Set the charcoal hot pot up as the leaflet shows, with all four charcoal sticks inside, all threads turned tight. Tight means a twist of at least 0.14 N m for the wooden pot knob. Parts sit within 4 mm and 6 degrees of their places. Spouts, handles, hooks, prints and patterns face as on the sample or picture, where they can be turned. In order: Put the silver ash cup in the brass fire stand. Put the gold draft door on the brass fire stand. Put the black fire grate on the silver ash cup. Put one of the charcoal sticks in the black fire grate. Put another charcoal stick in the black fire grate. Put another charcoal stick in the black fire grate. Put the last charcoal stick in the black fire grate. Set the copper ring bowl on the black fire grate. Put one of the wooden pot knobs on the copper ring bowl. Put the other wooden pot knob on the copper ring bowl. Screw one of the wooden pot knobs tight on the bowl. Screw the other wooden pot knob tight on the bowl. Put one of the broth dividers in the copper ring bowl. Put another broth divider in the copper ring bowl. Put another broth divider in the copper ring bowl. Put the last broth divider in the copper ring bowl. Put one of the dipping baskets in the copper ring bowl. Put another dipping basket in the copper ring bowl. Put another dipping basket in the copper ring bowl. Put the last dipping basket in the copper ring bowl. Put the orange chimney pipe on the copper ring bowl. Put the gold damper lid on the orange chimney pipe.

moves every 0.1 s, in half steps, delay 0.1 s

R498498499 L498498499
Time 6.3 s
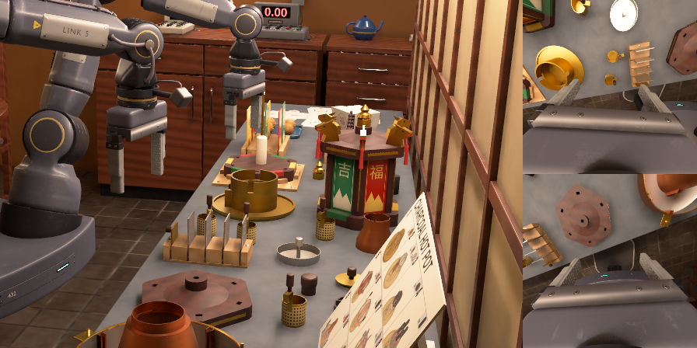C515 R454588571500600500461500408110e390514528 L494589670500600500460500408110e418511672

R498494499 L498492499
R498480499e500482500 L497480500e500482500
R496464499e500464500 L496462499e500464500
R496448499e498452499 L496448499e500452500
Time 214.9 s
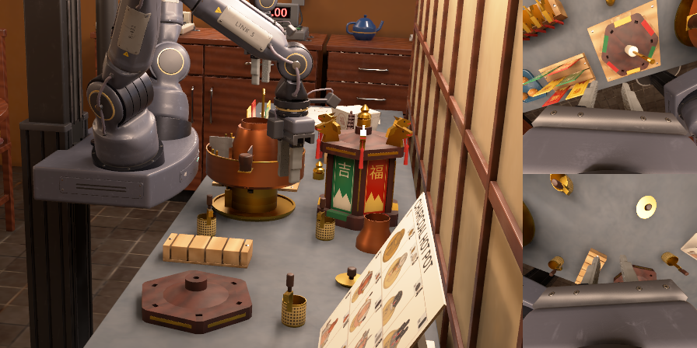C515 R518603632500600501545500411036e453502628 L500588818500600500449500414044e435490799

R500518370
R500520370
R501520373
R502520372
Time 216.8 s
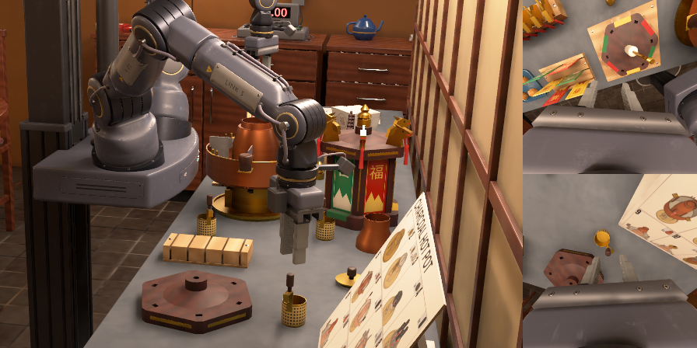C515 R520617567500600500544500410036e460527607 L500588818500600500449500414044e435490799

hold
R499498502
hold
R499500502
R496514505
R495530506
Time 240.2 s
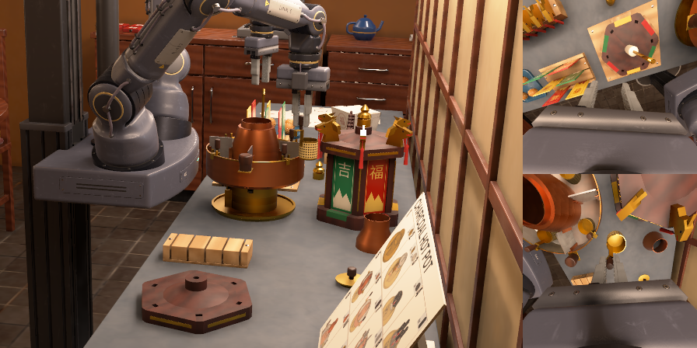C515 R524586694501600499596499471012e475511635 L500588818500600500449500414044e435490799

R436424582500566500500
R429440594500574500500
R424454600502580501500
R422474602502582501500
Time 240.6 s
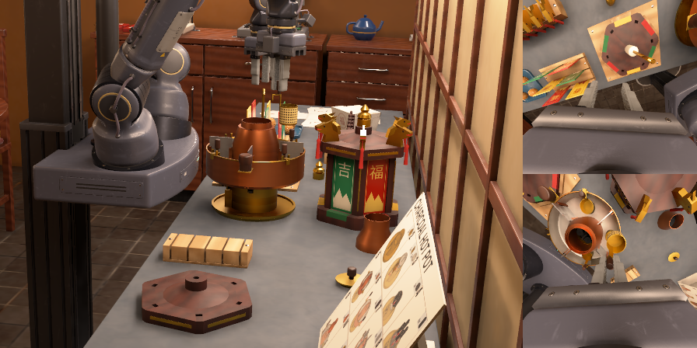C515 R511571712500600499571499430012e470502645 L500588818500600500449500414044e435490799

R421486603500584500500
R420494602500582500500e503488571
R422496599500580500500e503490571
R434498583500568500500
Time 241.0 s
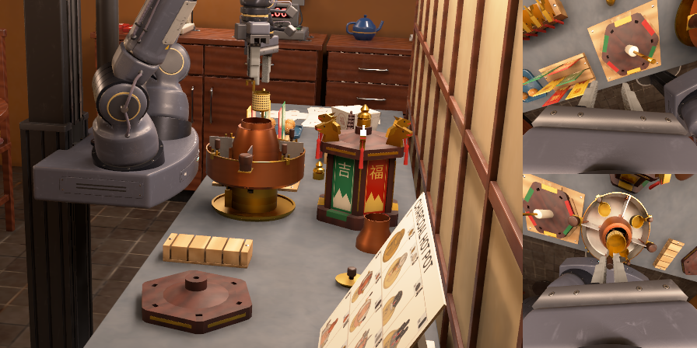C515 R494569733500600499520499402012e469497659 L500588818500600500449500414044e435490799

R452502561501552498500
R466514540503536500500
R478532521503522500500
R487558513500512500500
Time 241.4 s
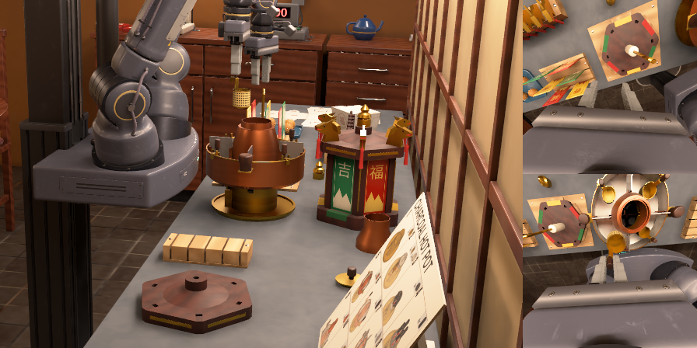C515 R485571745499600499487499401012e468496670 L500588818500600500449500414044e435490799

R489576511500510500500
R491574508500508500500
R493554502
R497528498
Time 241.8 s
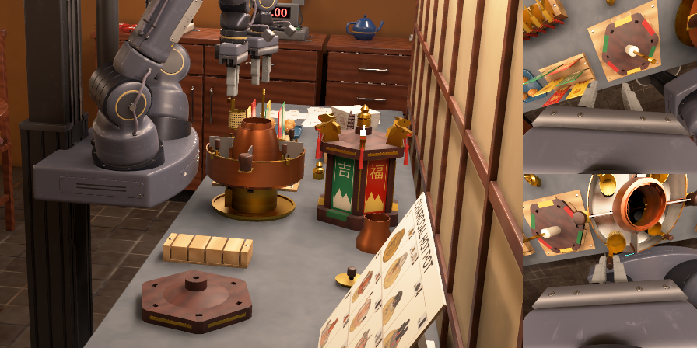C515 R484585748499600499480499402012e472498676 L500588818500600500449500414044e435490799

R497510498
hold
hold
hold
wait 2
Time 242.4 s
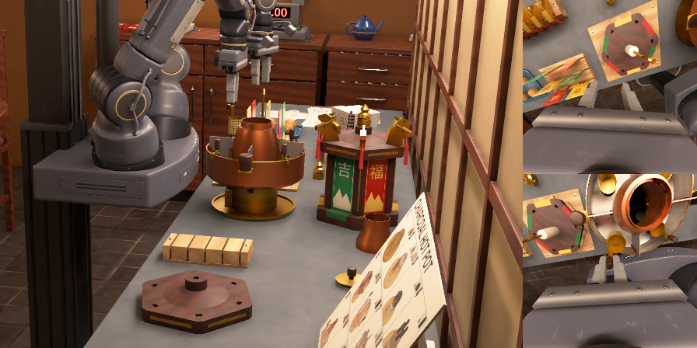C515 R484588748499600499480499402012e473499677 L500588818500600500449500414044e435490799

R496506499501502498500
R494516498e506504502
R496524499e511508506
R497530498501500498500e511508509
R497542498e514510514
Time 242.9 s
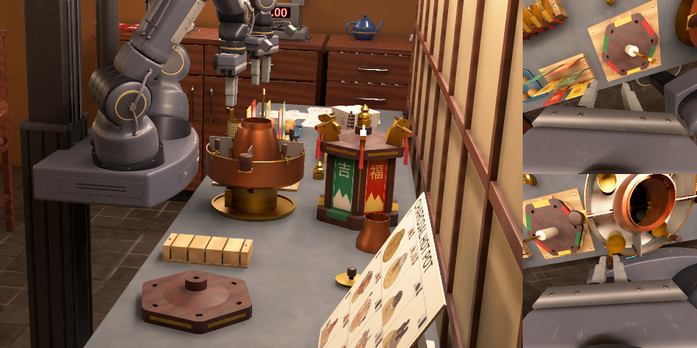C515 R483591748500600500479500402012e474499677 L500588818500600500449500414044e435490799

R497550498e518514519
R498556499
R498554499
R497544498
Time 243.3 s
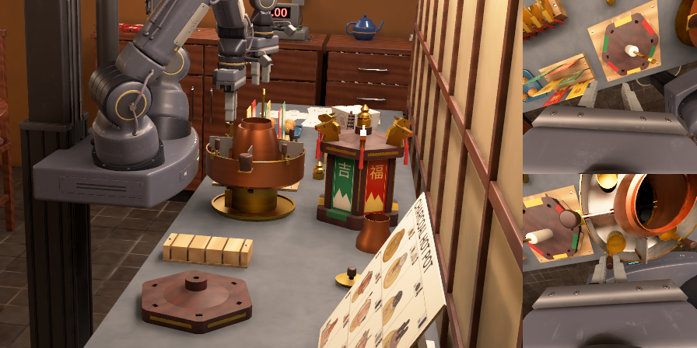C515 R483601748500600500479500402012e477502681 L500588818500600500449500414044e435490799

R497532498
R498514499
hold
hold
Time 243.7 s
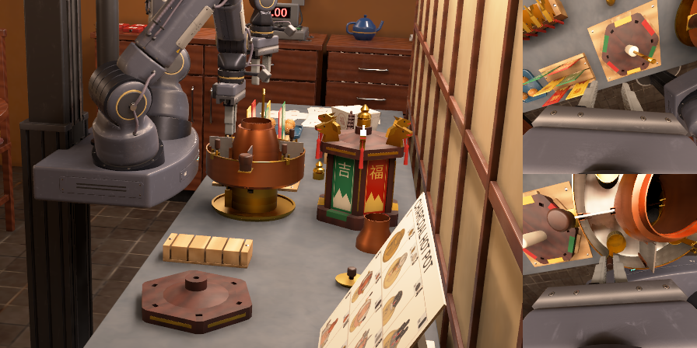C515 R483608748500600500479500402012e479504684 L500588818500600500449500414044e435490799

R497498498500500500540
R497498498500500500540
R498498499500500500540
R498498499500500500540
R498500499500500500540
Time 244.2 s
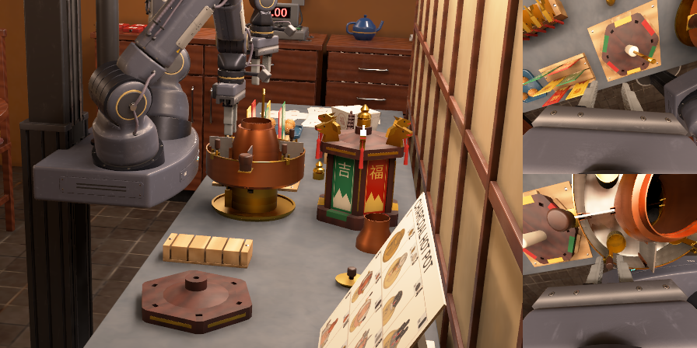C515 R483608748500600500479500402032e479504684 L500588818500600500449500414044e435490799

R497500498500500500534
hold
hold
hold
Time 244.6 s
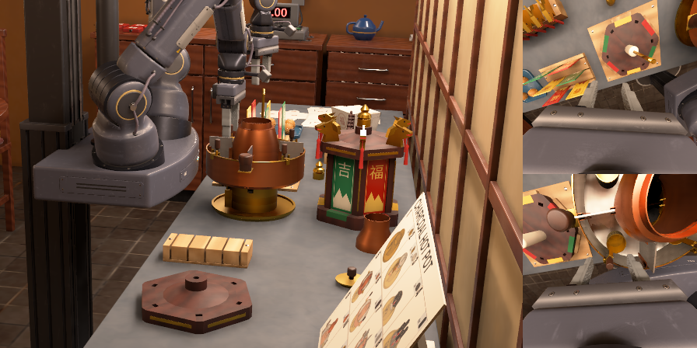C515 R483608748500600500479500402069e479504684 L500588818500600500449500414044e435490799

hold
R498486499
R498462499
R500438497
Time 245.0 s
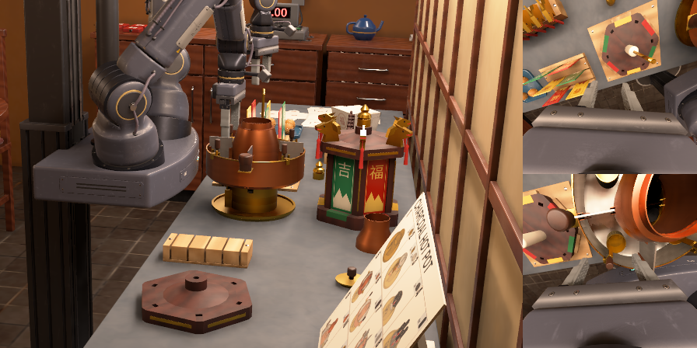C515 R483608748500600500479500402080e479504684 L500588818500600500449500414044e435490799

R501424496
R511426486
R529442469e489490456
R549462447500498500500e496498446
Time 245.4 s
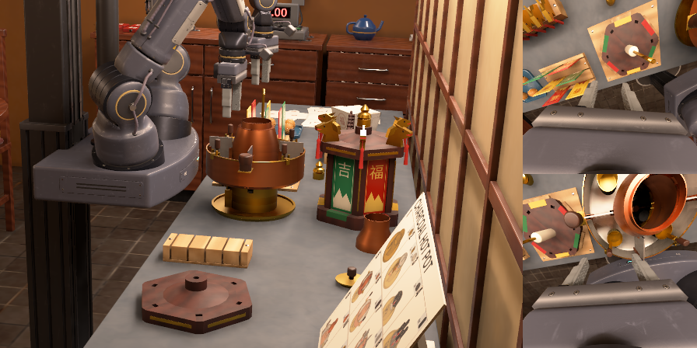C515 R484594747500600500479500402080e474499678 L500588818500600500449500414044e435490799

R570476430500496500500e500502442
R586484417498494499500e501504437
R591488411
R594488406500496500500
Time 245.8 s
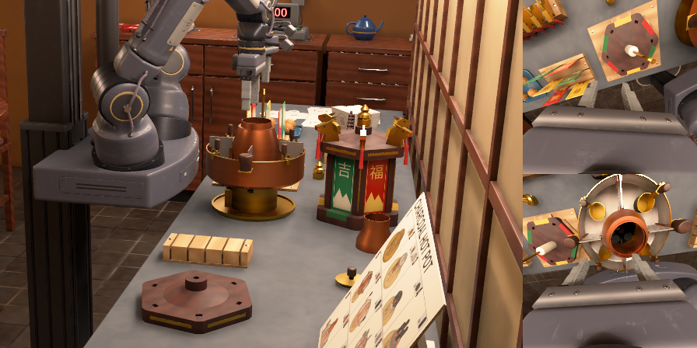C515 R495588736500600500481500402080e474500666 L500588818500600500449500414044e435490799

R593488408500496500500
R593488408500496500500
R593488408498496499500
R594490406498496499500
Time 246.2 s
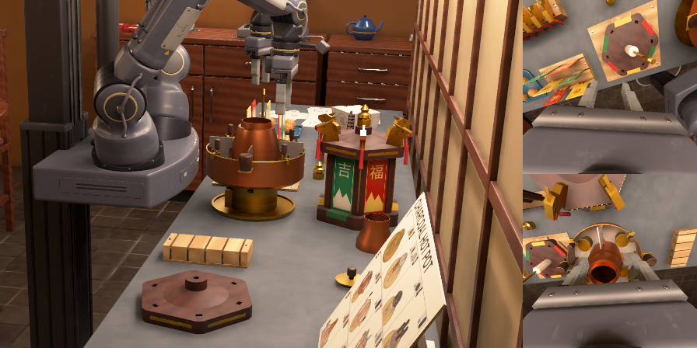C515 R515586718500600500484500401080e474502655 L500588818500600500449500414044e435490799

R595494409498494499500e524528466
R597496406500494500500
R597498406
R594498406500496497500
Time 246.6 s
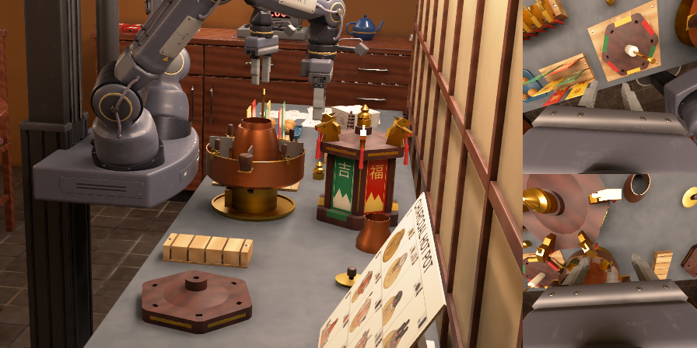C515 R535584699500600500488500401080e479507648 L500588818500600500449500414044e435490799

R592500409500494497500
R583500418
R572500432500498500500
R551502451498498499500
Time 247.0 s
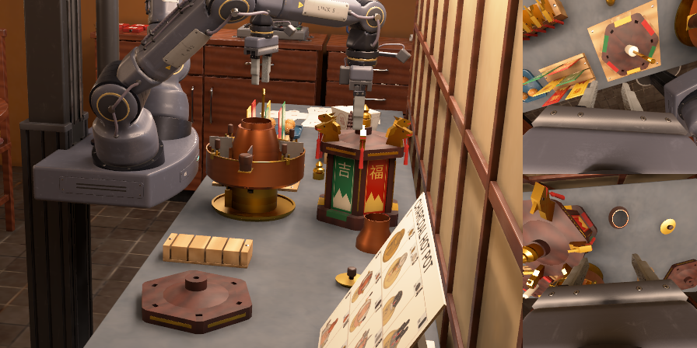C515 R557584678500600500492500400080e487515646 L500588818500600500449500414044e435490799

R530508468498498499500
R514524486
R507548491
R506578492e518534486
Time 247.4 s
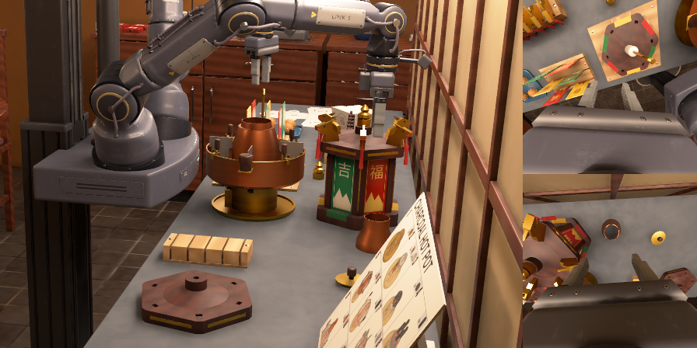C515 R565586670500600500493500400080e491521646 L500588818500600500449500414044e435490799

R507606491
R509618489
R509618489
R506602492
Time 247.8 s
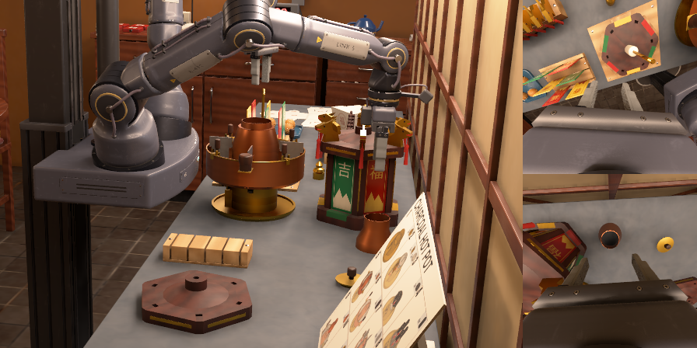C515 R567603669500600500493500400080e496529643 L500588818500600500449500414044e434490799

R504578495
R500544497
R498516499
hold
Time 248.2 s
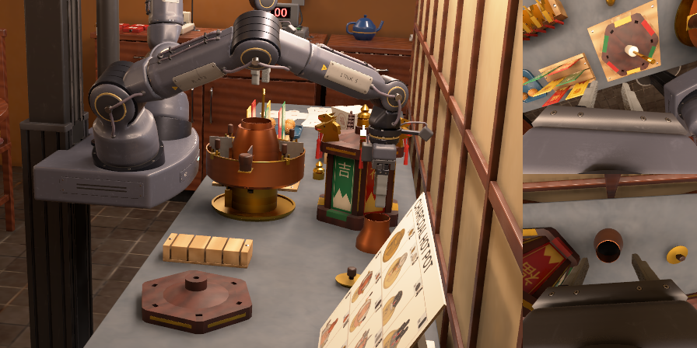C515 R569623667500600500493500400080e500536643 L500588818500600500449500414044e434490799

R498498499500498500500
hold
hold
hold
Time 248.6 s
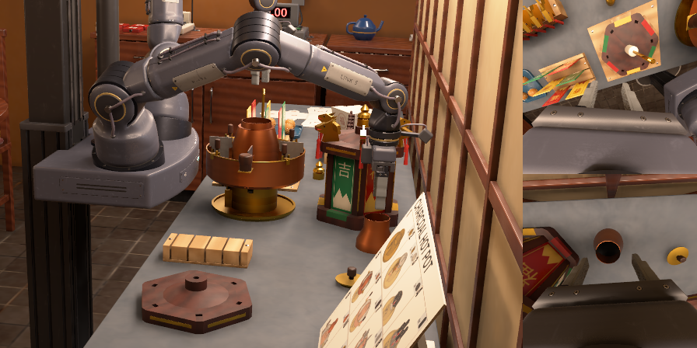C515 R569624667500600500494500400080e500536643 L500588818500600500449500414044e434490799

R500518503
R499536504501500498500
R499548504
R499544502e512530497
R497540500
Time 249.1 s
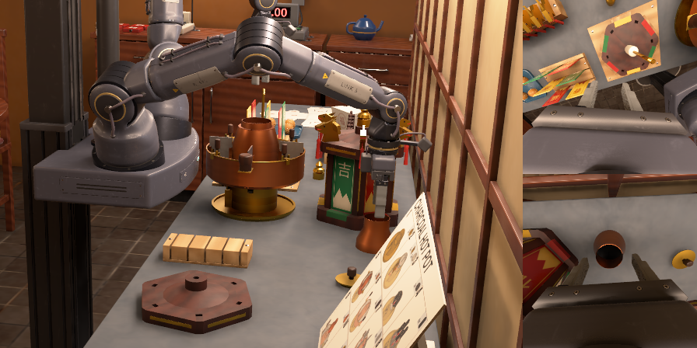C515 R569630668500600500494500400080e501539643 L500588818500600500449500414044e434490799

R497536500
R497520500
hold
hold
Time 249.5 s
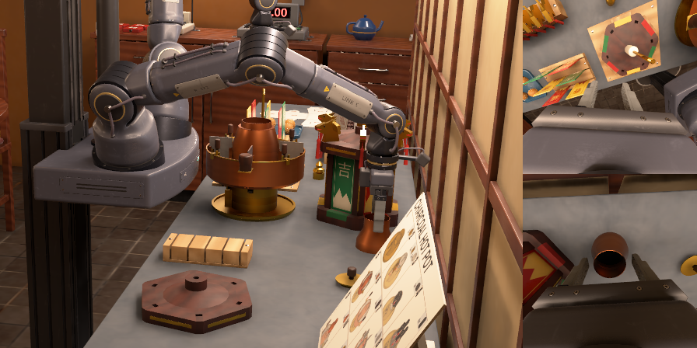C515 R569637668500600500494500400080e503544643 L500588818500600500449500414044e434490799

hold
hold
R500500500500500500470
hold
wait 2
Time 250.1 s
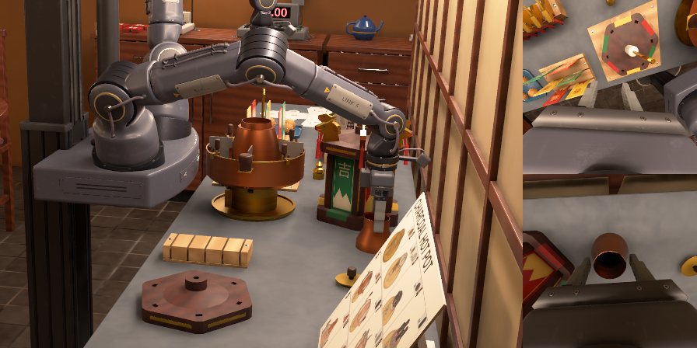C515 R569637668500600500494500400065e503544643 L500588818500600500449500414044e434490799

hold
hold
R497484500
R497462500500500500494
R497432500
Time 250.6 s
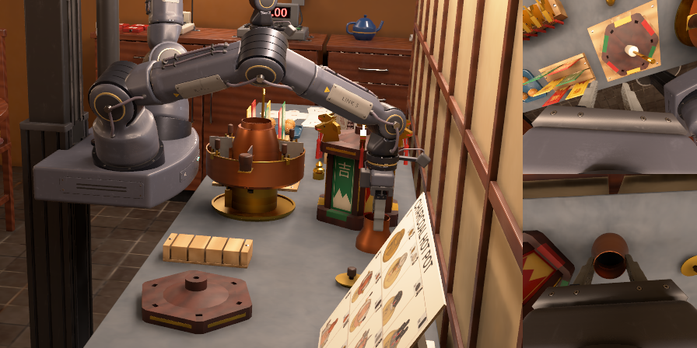C515 R569637668500600500494500400055e503544643 L500588818500600500449500414044e434490799

R497408500
R497388500
R496376502e474450500
R496368502
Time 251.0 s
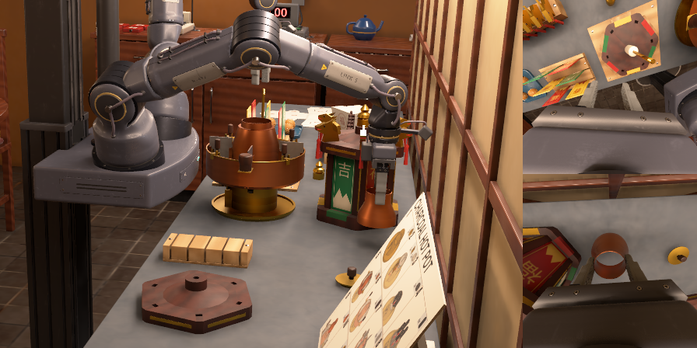C515 R569623668500600500494500400055e499534643 L500588818500600500449500414044e434490799

R496366502
R494372501
R494374501
R492388504
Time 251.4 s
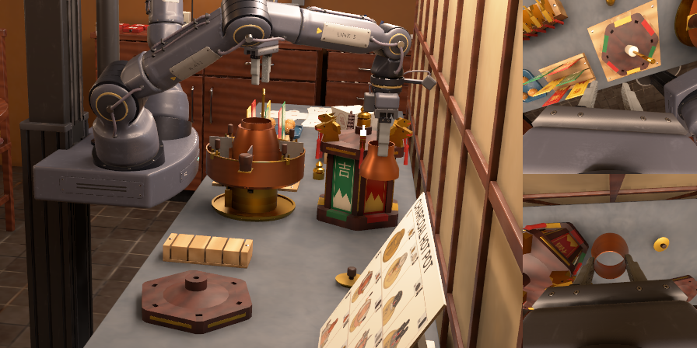C515 R568593669500600500494500400055e494524645 L500588818500600500449500414044e435490799

R488410509
R474440520
R456460534
R434476555e459462491
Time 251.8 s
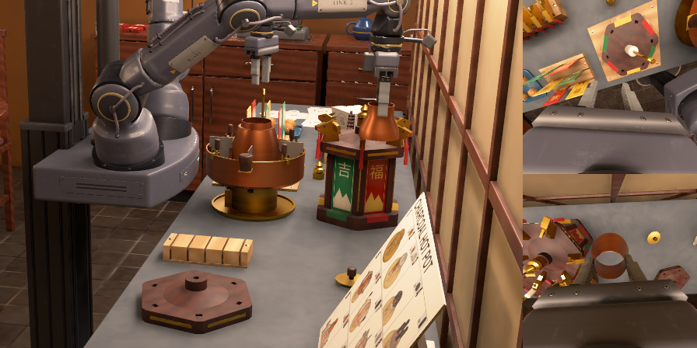C515 R566574671500600500493500400055e490518648 L500588818500600500449500414044e435490799

R414490570
R401498580
R399498583
R399498583
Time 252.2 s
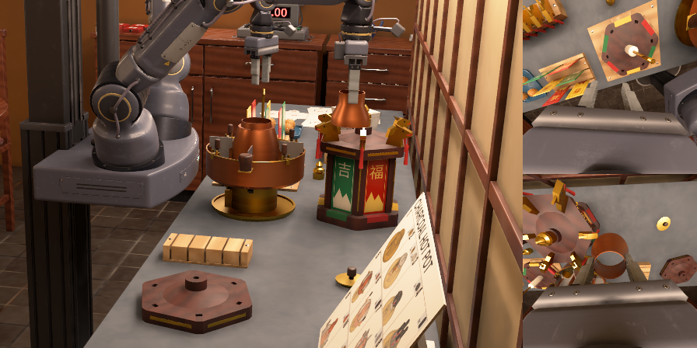C515 R549571684501600500494500400055e480509647 L500588818500600500449500414044e434490799

R399498583
R399498583
R396500586e472478516
R399506583e481482518
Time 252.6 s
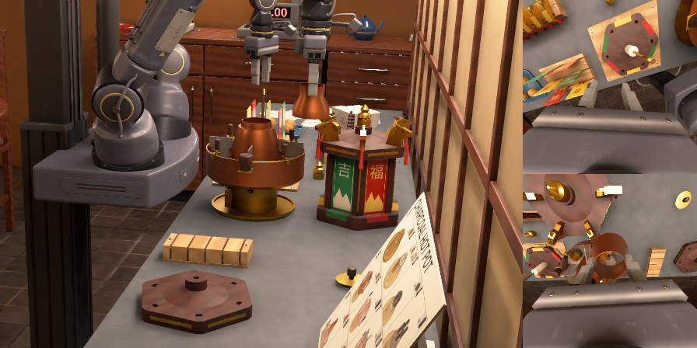C515 R529571702501600500493500400055e471501650 L500588818500600500449500414044e435490799

R400512582e486484524
R407514577e491486528
R423514562e495492526
R444516545e501496521
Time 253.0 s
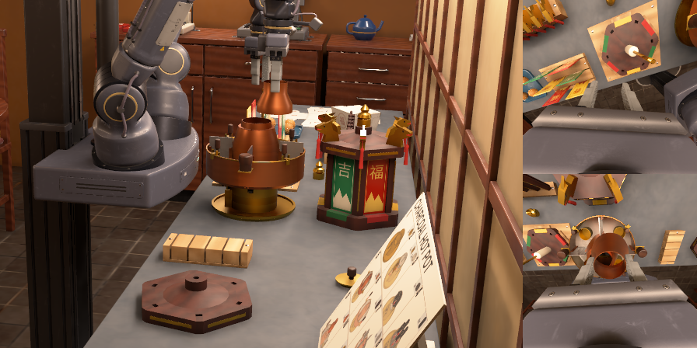C515 R511573717500600500493500400055e468498654 L500588818500600500449500414044e435490799

R465526528
R480524512
R492514504
hold
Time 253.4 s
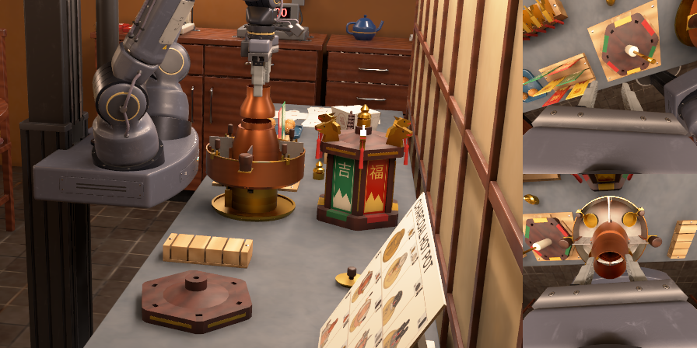C515 R501579726500600500493500400055e468497658 L500588818500600500449500414044e435490799

hold
hold
hold
R498504496
R498512496
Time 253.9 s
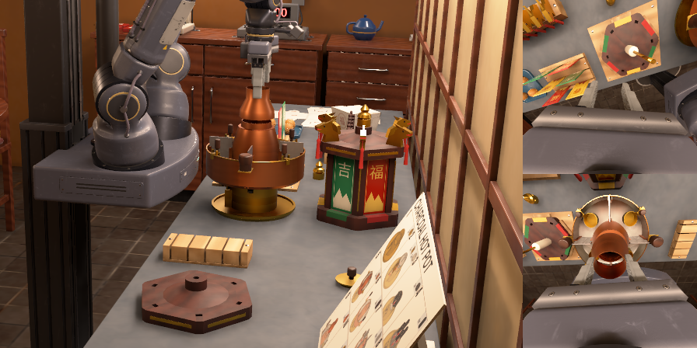C515 R500579726500600500494500400055e469497658 L500588818500600500449500414044e435490799

R498518496
R497518498
R497518498
R497516498
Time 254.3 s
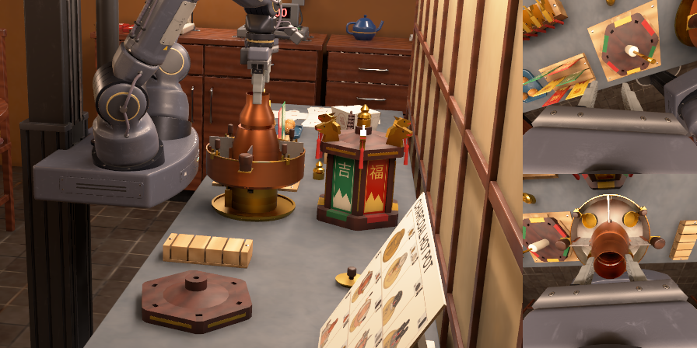C515 R500583726500600500494500400055e469498658 L500588818500600500449500414044e435490799

hold
R498502499
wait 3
R496498499500500500517
hold
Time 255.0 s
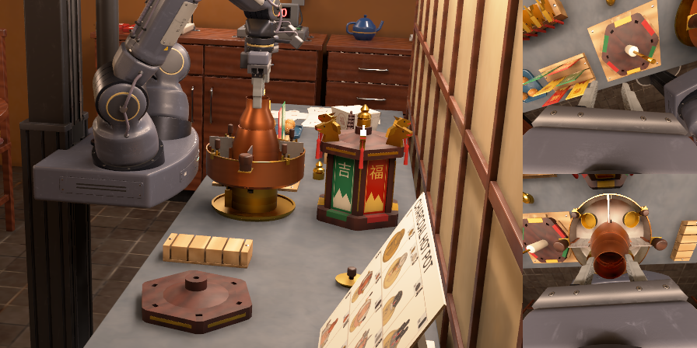C515 R501585726500600500494500400055e470498659 L500588818500600500449500414044e435490799

hold
R498498499
hold
hold
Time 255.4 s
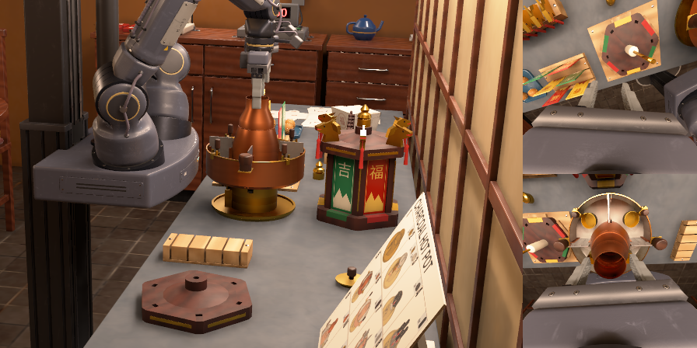C515 R500585726500600500494500400072e470498659 L500588818500600500449500414044e435490799

R497486498
R497462498
R499440494
R501434488
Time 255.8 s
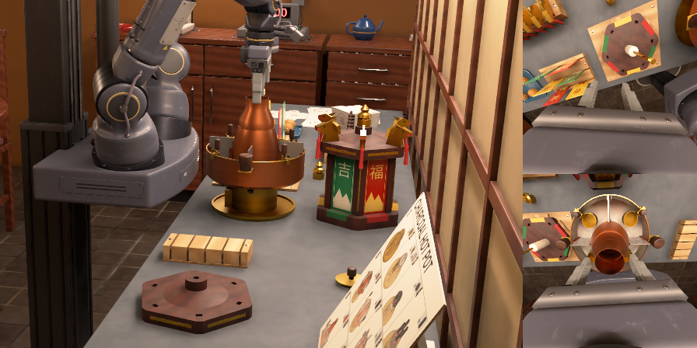C515 R500580726500600500493500400072e469497658 L500588818500600500449500414044e435490799

R508448473
R519474454
R529506431500502500500
R538526410
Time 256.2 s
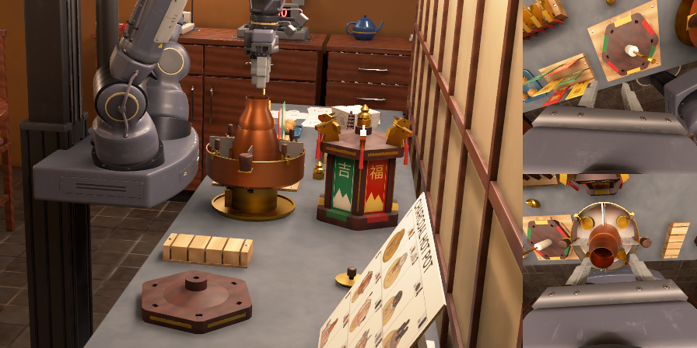C515 R503572721500600500494500400072e464496654 L500588818500600500449500414044e435490799

R543540397e487508454
R548552388498502499500e493512454
R549560389
R548564390500502500500
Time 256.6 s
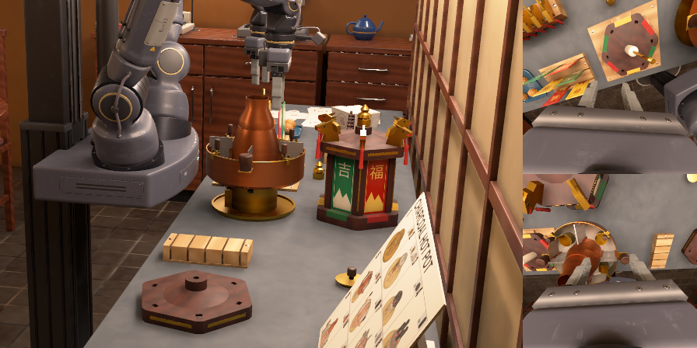C515 R512579701500600500492500400072e461497646 L500588818500600500449500414044e435490799

R549566389
R548564390501502498500
R547564392500502497500
R548564388498502499500
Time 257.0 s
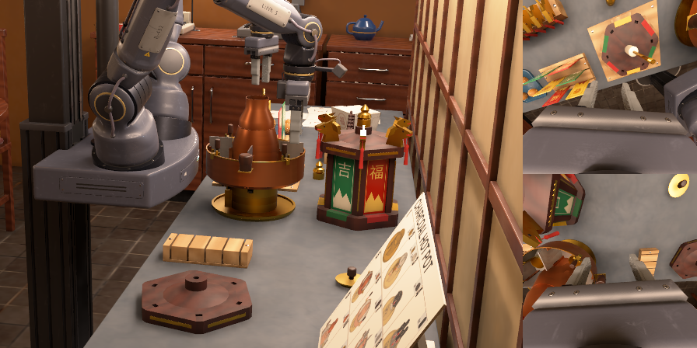C515 R524595675500600501491501400072e463501638 L500588818500600500449500414044e435490799

R548564390498502499500
R550564392e532548459
R549566389498502499500
R548566390500502500500
